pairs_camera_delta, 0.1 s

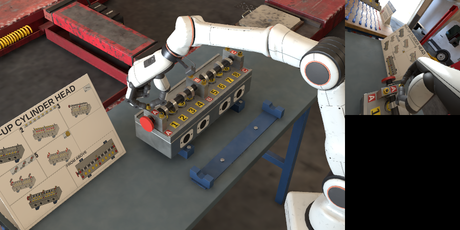R -80 -24 1474, 0 73 68, -99 9 -9, 1, tips 25 49 154, 26 79 157, 9 63 99, -14 59 88, -31 58 79. Base. Camera 1178, 0 -73 -68

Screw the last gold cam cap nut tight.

position x=+0 y=+1 z=+0 rotation rx=+0.1 ry=+0.1 rz=+0.0 grip=+6 thumb thumb_x=+1 thumb_y=-5 thumb_z=+0 index index_x=+0 index_y=+5 index_z=+0 middle middle_x=+0 middle_y=+0 middle_z=+0 ring ring_x=+0 ring_y=+0 ring_z=+0 little little_x=+0 little_y=+0 little_z=+0 | base forward=+0 left=+0 turn_left=+0.0
